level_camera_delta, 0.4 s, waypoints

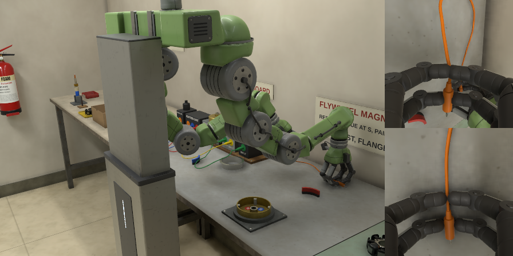R 499 675 1362, 0 100 0, 93 0 36, 0, tips 18 -9 131, 18 7 131, -18 14 130, -18 -13 130. L 364 584 1460, 54 84 -2, 81 -52 28, 0, tips 18 5 128, 18 -4 129, -18 -11 128, -18 10 128. Base. Camera 673, -2 30 95, 100 5 0

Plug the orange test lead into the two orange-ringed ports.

R500501500500500500501t500511492i500483488m500484490r500516490 L500500500t501478480i500533465m500534470r500465468 B500500500
